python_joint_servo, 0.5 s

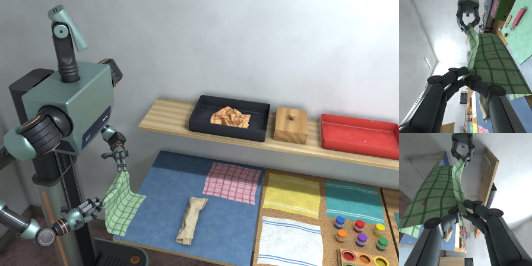R joints -61 20 110 131 -62 -138, 150 -116 924, 50 87 -1, 2 0 100, 0, tips 0 -7 146, 12 4 148, -12 1 146. L joints -61 16 110 127 -63 -137, 148 103 924, 50 -87 0, -2 0 -100, 0, tips 0 5 146, 12 -4 147, -12 -2 148. Torso joints 781. Base. Camera 754 -1015 1975, -18 80 -56, 97 23 2
right.servo_j([-1.067, 0.344, 1.917, 2.280, -1.078, -2.407])
right.gripper.move(0.000)
right.move_thumb(0.000, -0.007, 0.146)
right.move_index(0.012, 0.004, 0.148)
right.move_middle(-0.012, 0.001, 0.146)
left.servo_j([-1.065, 0.287, 1.922, 2.220, -1.093, -2.390])
left.gripper.move(0.000)
left.move_thumb(0.000, 0.005, 0.146)
left.move_index(0.012, -0.004, 0.147)
left.move_middle(-0.012, -0.002, 0.148)
torso.move(0.781)
base.move(0.000, 0.000, 0.000)

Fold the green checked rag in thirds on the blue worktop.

right.servo_j([-1.026, 0.334, 1.899, 2.194, -1.025, -2.217])
right.move_thumb(0.000, 0.010, 0.136)
right.move_index(0.012, -0.011, 0.140)
right.move_middle(-0.012, -0.010, 0.140)
left.servo_j([-1.023, 0.280, 1.905, 2.133, -1.037, -2.201])
left.move_thumb(0.000, -0.012, 0.136)
left.move_index(0.012, 0.009, 0.140)
left.move_middle(-0.012, 0.013, 0.140)
